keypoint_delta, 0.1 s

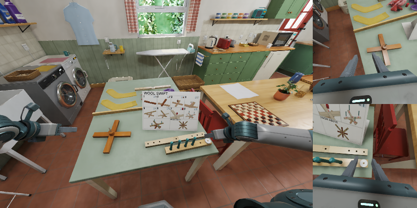R 351 587 382, -6 87 49, 99 0 12, 53. L -468 461 333, -1 81 59, 100 0 3, 56. Base. Head -10 40. Camera 682, 0 65 76, 100 0 0

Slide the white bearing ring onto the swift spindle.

R499533501 L500500500 B500500500 E500500
